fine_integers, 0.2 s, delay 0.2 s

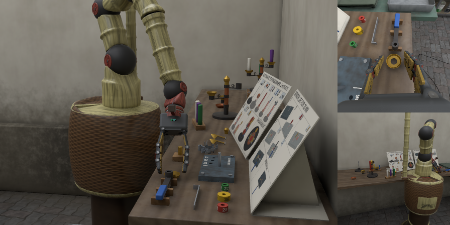R 408 -313 42, 24 -61 -76, -93 -37 1, 65. Camera 945 -1457 499, -42 88 -22, 90 43 -1
40838,-31337,4167,21742,-14683,8023,6518

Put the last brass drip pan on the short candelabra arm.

40805,-31486,3259,21749,-14683,8077,6516
